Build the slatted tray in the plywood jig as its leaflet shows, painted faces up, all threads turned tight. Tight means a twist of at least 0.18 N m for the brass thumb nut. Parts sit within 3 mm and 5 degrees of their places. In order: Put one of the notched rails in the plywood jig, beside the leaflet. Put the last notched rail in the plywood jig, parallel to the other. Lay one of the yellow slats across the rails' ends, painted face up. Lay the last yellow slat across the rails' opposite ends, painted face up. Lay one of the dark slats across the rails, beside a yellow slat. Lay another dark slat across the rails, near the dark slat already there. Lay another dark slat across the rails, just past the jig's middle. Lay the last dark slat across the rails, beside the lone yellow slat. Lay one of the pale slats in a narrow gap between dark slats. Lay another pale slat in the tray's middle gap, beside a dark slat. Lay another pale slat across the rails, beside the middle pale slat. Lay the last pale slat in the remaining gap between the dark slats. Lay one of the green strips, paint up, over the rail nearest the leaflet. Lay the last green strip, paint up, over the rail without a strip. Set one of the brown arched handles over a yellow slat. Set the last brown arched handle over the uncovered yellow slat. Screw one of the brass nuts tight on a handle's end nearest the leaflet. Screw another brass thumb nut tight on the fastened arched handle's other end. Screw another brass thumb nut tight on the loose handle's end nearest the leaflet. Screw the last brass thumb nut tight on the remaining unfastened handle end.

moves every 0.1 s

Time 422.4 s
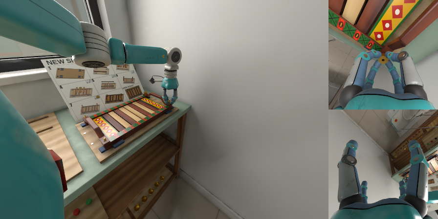C532 R576483283500600500426500567126t500427623i572500623m500572623r428500623e606458224 L511565377500600500440500580016t500515623i514500623m500485623r485500623e451503337 E542532

L500498499499553500500
L500498499500553500500
L500498499500553499500
L500498499500554499500
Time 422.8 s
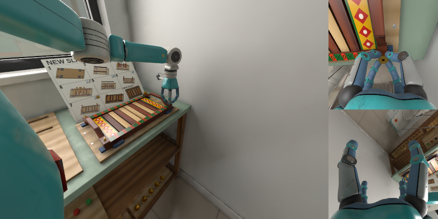C532 R576483283500600500426500567126t500427623i572500623m500572623r428500623e606458224 L511565377500600500504500600016t500515623i514500623m500485623r485500623e450501338 E542532

L500498499499553500500
L500498499499553500500
L500498499499553500500e501499500
L499498499500554499500
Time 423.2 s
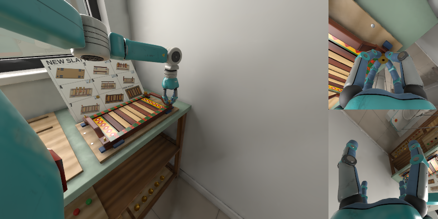C532 R576483283500600500426500567126t500427623i572500623m500572623r428500623e606458224 L511565377500600500580501560016t500514623i515500623m500485623r485500623e451499338 E542532

L499498499500553499500
L499498499500553500500
L499498499499553500500
L499498499499553500500
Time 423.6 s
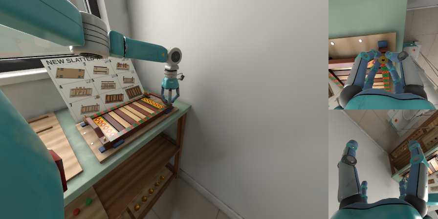C532 R576483283500600500426500567126t500427623i572500623m500572623r428500623e606458224 L511565377500600500599500487016t500514623i514500623m500485623r485500623e451497339 E542532

L499498499499553500500
L499498499500553500500
L499498499500553499500
L499498499499553499500
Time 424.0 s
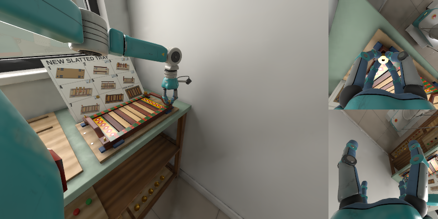C532 R576483283500600500426500567126t500427623i572500623m500572623r428500623e606458224 L511565377500600500561500421016t500514623i514500623m500485623r485500623e450496339 E542532

L499498499499554500500
L499498499500554500500
L499498499500553500500
L499498499499553500500
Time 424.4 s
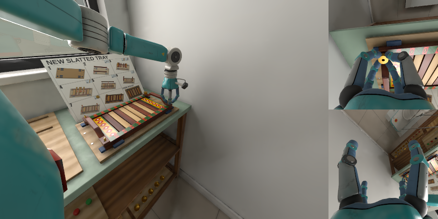C532 R576483283500600500426500567126t500427623i572500623m500572623r428500623e606458224 L511565377500600500487500401016t500514623i514500623m500485623r485500623e451494340 E542532

L499498499499553500500
L499498499500553500500
L499498499500550500500
L499498500500531500500
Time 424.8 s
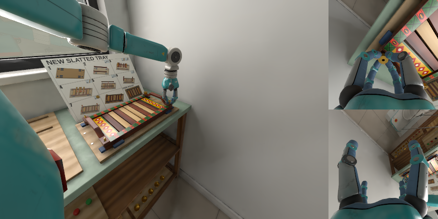C532 R576483283500600500426500567126t500427623i572500623m500572623r428500623e606458224 L511565377500600500424500435016t500514623i514500623m500485623r485500623e451493340 E542532

L499498500500511500500
L499498499500502500500
hold
Lt500483490i477501485m500524484r524501485
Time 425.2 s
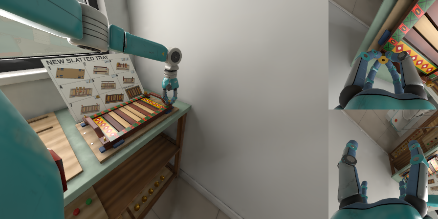C532 R576483283500600500426500567126t500427623i572500623m500572623r428500623e606458224 L511565377500600500422500438016t500514623i514500623m500485623r485500623e451493340 E542532

L500498499500497500500t500494497i491500496m500509496r509500496
L500498499500493500500t500501500i501500500m500499500r499500500
L500498499500484500500t500502500i502500500m500498500r498500500e500505498
L499499499500474500500t500503500i503500500m500497500r497500500
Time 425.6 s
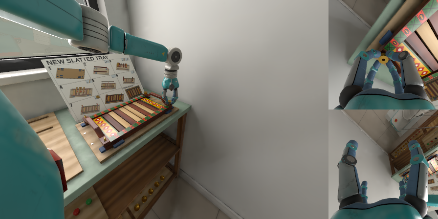C532 R576483283500600500426500567126t500427623i572500623m500572623r428500623e606458224 L511565377500600500433500426021t500517623i517500623m500483624r482500624e451494340 E542532

L499499499500460500500t500504499i504500499m500496499r497500499
L499498500501448500500t500505500i504500500m500495500r496500500
L500498500501443500500t500503500r497500500
L500498499501441500500i502500500m500498500
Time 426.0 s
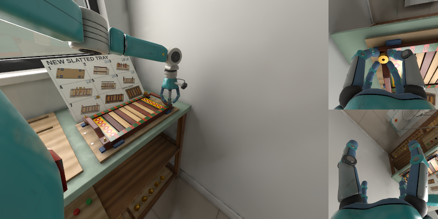C532 R576483283500600500426500567126t500427623i572500623m500572623r428500623e606458224 L511565377500600500502500400030t500521623i520500623m500478623r479500623e451495340 E542532

L499498499501441500500
L499499499501441500500i501500500
L499499500500441500500
L500498500500441500500
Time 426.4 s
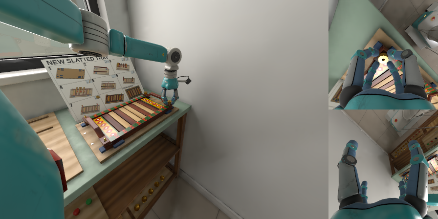C532 R576483283500600500426500567126t500427623i572500623m500572623r428500623e606458224 L511565377500600500578500437030t500521623i521500623m500478623r478500623e451496339 E542532

L500498499501441501500
L500498499501441501500
L499498499501442500500
L499499499501442500500
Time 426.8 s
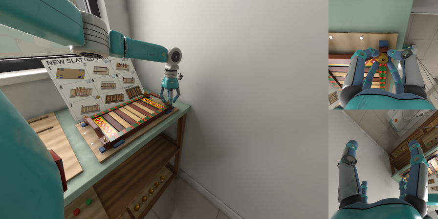C532 R576483283500600500426500567126t500427623i572500623m500572623r428500623e606458224 L511565377500600500598500518030t500521623i521500623m500478623r478500623e451497339 E542532

L499499499501441500500e499508497
L500498499500441500500
L499498499500441500500
L499499500501441501500
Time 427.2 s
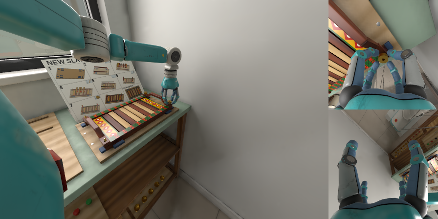C532 R576483283500600500426500567126t500427623i572500623m500572623r428500623e606458224 L511565377500600500549500587030t500521623i521500623m500478623r478500623e450500338 E542532

L500499499501441501500
L500498499501441500500
L499498499501441500500
L499499500501441500500
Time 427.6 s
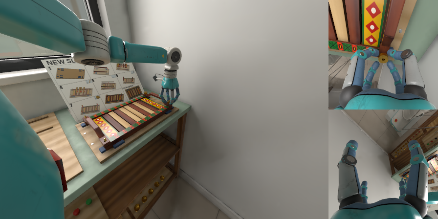C532 R576483283500600500426500567126t500427623i572500623m500572623r428500623e606458224 L511565377500600500465500594030t500521623i521500623m500478623r478500623e450502337 E542532

L499499499500441500500
L500499499500441500500
L500498499501441501500
L500498499501441501500e503509496
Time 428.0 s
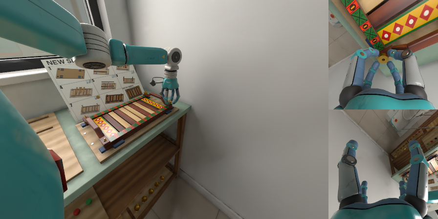C532 R576483283500600500426500567126t500427623i572500623m500572623r428500623e606458224 L511565377500600500406500534030t500521623i521500623m500478623r478500623e451504336 E542532

L499498500501441500500
L499499499500446500500
L499498499500466500500
L499499499500487500500
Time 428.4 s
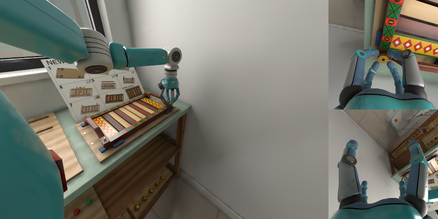C532 R576483283500600500426500567126t500427623i572500623m500572623r428500623e606458224 L511565377500600500404500472030t500521623i521500623m500478623r478500623e451507335 E542532

hold
hold
Lt500496500i496500500m500504500r505500500
L500498500500502500500t500495500m500505500r506500500
L500498500500504500500t500495500i495500500m500505500
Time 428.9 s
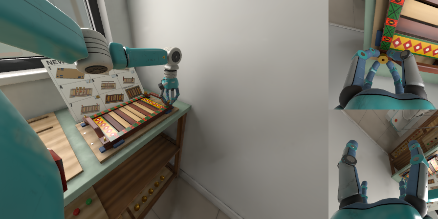C532 R576483283500600500426500567126t500427623i572500623m500572623r428500623e606458224 L511565377500600500404500473025t500519623i519500623m500480623r481500624e452507335 E542532

L500498499500506500500t500495500i495500500m500505500r506500500
L500499499500513500500t500495500i495500500m500505500r506500500
L500499499500523499500t500499500i499500500m500502500r503500499
L500499499500537499500t500491495i487500493m500513493r514500492
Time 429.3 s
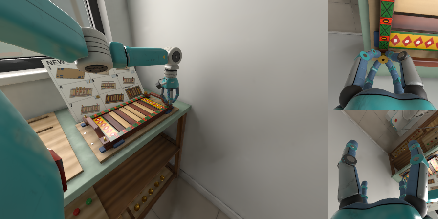C532 R576483283500600500426500567126t500427623i572500623m500572623r428500623e606458224 L511564377500600500400500493019t500516624i517500624m500483624r484500625e451506335 E542532

L500499499500549500500t500483489i476500485m500524484r525500483
L500499499500554500500t500478485i470500478m500530478r532500477
L499498499499554500500t500479486i471500479m500529479r531500478
L499498499499555500500i471500480m500528480r530500479
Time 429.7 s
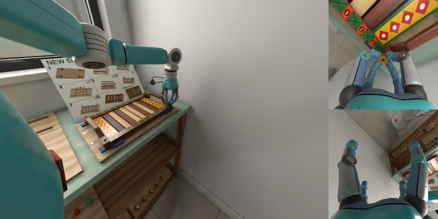C532 R576483283500600500426500567126t500427623i572500623m500572623r428500623e606458224 L511565377500600500422500563016t500514622i515500622m500485622r485500623e451503336 E542532

L499498499499555499500t500482489i474500483m500526483r528500481
L499498499500555499500t500483490i476500485m500524485r526500483
L499498499500555500500t500486492i480500488m500521488r522500487
L499498499500555500500t500483491i477500486m500523486r525500484
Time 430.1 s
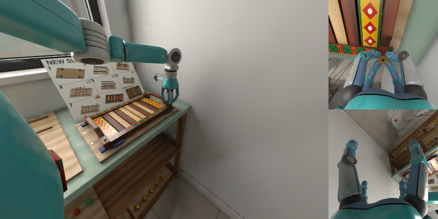C532 R576483283500600500426500567126t500427623i572500623m500572623r428500623e606458224 L511565377500600500492500600016t500515623i515500622m500485623r485500623e450501337 E542532

L499498499499554500500t500484491i478500487m500522487r524500485
L499498499499554500500t500485492i479500488m500521488r522500487
L499499499499555500500e501499500
L499498499500555499500t500484490i478500486m500522486r524500485
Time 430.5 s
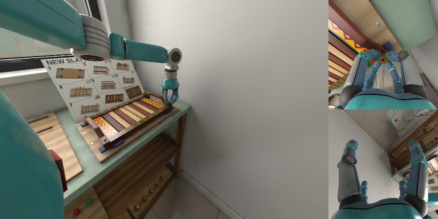C532 R576483283500600500426500567126t500427623i572500623m500572623r428500623e606458224 L511565377500600500566500575016t500515623i515500622m500485623r485500623e451499338 E542532

L499498499500555499500t500485492i479500488m500521488r522500487
L499499500499555500500t500484490i478500486m500522486r524500485
L499498500499555500500t500485492i479500488m500521488r522500487
L499498499500555500500
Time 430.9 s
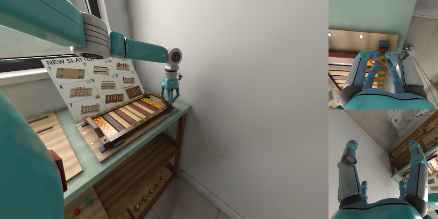C532 R576483283500600500426500567126t500427623i572500623m500572623r428500623e606458224 L511565377500600499600500504016t500515623i515500622m500485623r485500623e451498339 E542532

L499498499500555499500m500521487r522500486
L499498500499555499500
L499498500499555500500
L500499499500554500500
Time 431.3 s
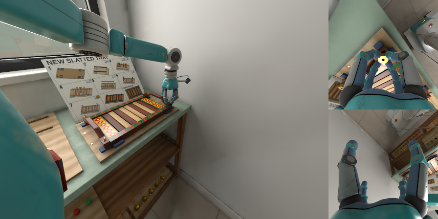C532 R576483283500600500426500567126t500427623i572500623m500572623r428500623e606458224 L511565377500600499578500438016t500515623i515500622m500485623r485500623e451496339 E542532

L500499499500555499500
L500498499499555499500
L500498499499555500500
L500498499500555500500
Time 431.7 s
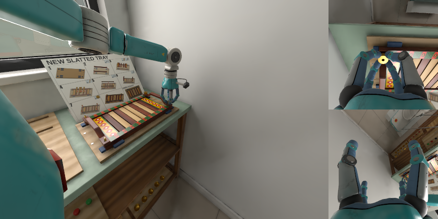C532 R576483283500600500426500567126t500427623i572500623m500572623r428500623e606458224 L511565377500600500499500400016t500515623i515500622m500485623r485500623e451494340 E542532

L500498499500555500500
L500498499499554500500
L500498499499551500500
L500498499500533499500
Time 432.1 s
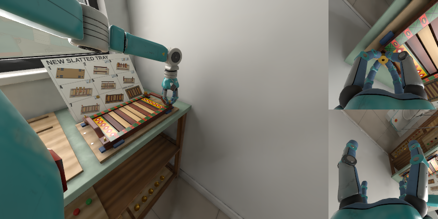C532 R576483283500600500426500567126t500427623i572500623m500572623r428500623e606458224 L511565377499600500429500430016t500515623i515500622m500485623r485500623e451493340 E542532

hold
L499498499500502500500
hold
hold
